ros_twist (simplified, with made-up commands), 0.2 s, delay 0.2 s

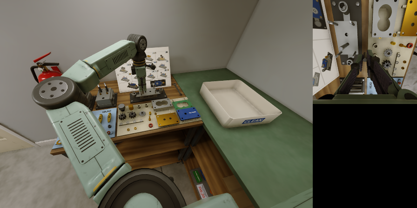R 770 -89 130, -1 0 -100, -100 7 1, 10. Camera 234 -23 511, 68 -20 -70, -28 -96 0

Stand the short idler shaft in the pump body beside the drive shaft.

twist: {linear: {x: 0.111, y: -0.111, z: -0.083}, angular: {x: 0.00, y: 0.00, z: 0.00}}
gripper: {position: 0.008}
